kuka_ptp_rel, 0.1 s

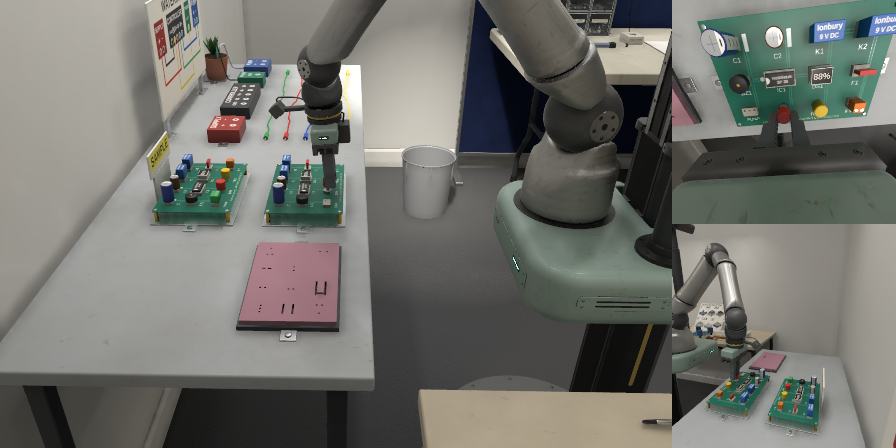R joints -17 35 -42 118 31 44 -45, 444 -134 59, -9 0 -100, -1 -100 0, 18. Torso joints 448. Base. Camera 409 906 559, 2 -87 -50, -100 -2 0

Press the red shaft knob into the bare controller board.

GRIP(0.0)
